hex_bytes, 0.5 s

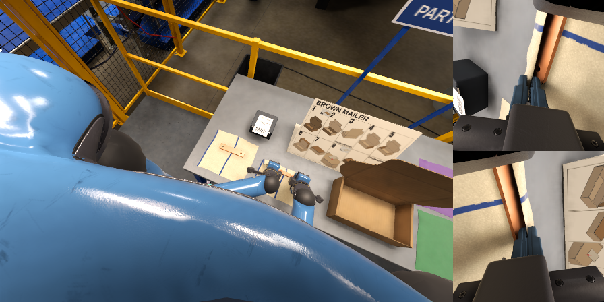R 346 841 229, 26 77 59, 32 -64 70, 2. L 225 840 286, 27 76 59, -32 64 -70, 7. Base. Camera 868, 0 92 40, 100 0 0

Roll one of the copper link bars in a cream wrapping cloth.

7FF7F08046637F97FAEA17FD81A80298C7F17F0ED9800800800
